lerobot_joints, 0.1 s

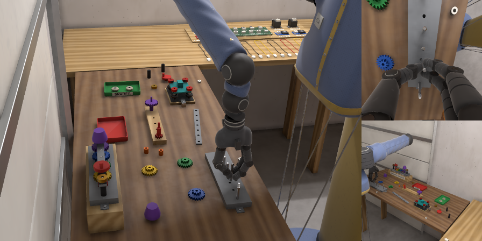R joints 97 -5 -112 109 -67 3 22, 502 213 67, -5 -4 -100, -100 -1 5, 0, tips 0 -8 177, 15 13 178, -15 8 176. Torso joints 795. Base. Camera 884 1310 915, -17 -85 -50, -98 18 2
{"j1.pos": 97.4, "j2.pos": -5.1, "j3.pos": -111.9, "j4.pos": 108.8, "j5.pos": -67.3, "j6.pos": 3.2, "j7.pos": 21.6, "grip.pos": 0, "thumb_x.pos": 0.0, "thumb_y.pos": -8.3, "thumb_z.pos": 176.5, "index_x.pos": 15.2, "index_y.pos": 12.6, "index_z.pos": 178.5, "middle_x.pos": -15.2, "middle_y.pos": 7.5, "middle_z.pos": 176.4, "t1.pos": 794.8, "forward.pos": 0.0, "left.pos": 0.0, "turn_left.pos": 0.0}

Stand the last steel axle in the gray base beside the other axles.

{"j1.pos": 97.2, "j2.pos": -5.3, "j3.pos": -112.1, "j4.pos": 107.9, "j5.pos": -67.6, "j6.pos": 4.3, "j7.pos": 21.0, "grip.pos": 0, "thumb_x.pos": 0.0, "thumb_y.pos": -2.2, "thumb_z.pos": 173.6, "index_x.pos": 15.2, "index_y.pos": 4.7, "index_z.pos": 175.5, "middle_x.pos": -15.2, "middle_y.pos": 7.1, "middle_z.pos": 175.9, "t1.pos": 794.7, "forward.pos": 0.0, "left.pos": 0.0, "turn_left.pos": 0.0}
